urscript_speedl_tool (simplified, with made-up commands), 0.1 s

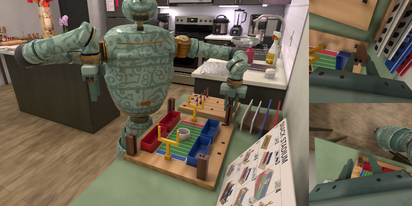R -218 294 725, 1 100 0, -6 0 100, 46. L 364 449 920, -1 100 0, 89 1 -46, 30. Base. Camera 566, 0 41 91, 100 0 0

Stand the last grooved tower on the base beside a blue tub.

right: speedl(in_tool([0.000, 0.000, 0.000, 0.00, 0.00, 0.00]), a=5)
right: rq_move(149)
left: speedl(in_tool([-0.001, 0.001, 0.025, 0.00, 0.00, 0.00]), a=5)
left: rq_move(252)
set_base([0.000, 0.000, 0.00])
